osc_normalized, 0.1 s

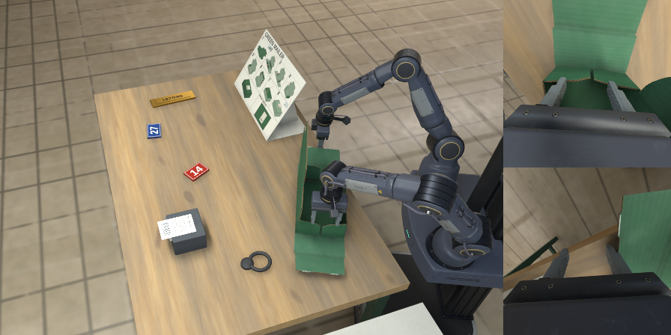R 492 -350 20, 0 -14 -99, 1 99 -14, 63. L 490 120 86, -1 0 -100, 100 -1 -1, 70. Base. Camera 687 1128 1350, 4 -70 -72, -100 -8 3

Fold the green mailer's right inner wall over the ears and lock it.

[0.006, 0.031, 0.019, 0.000, 0.000, 0.000, -0.15, 0.000, 0.000, 0.000, 0.000, 0.000, 0.000, -0.27, 0.000, 0.000, 0.000]
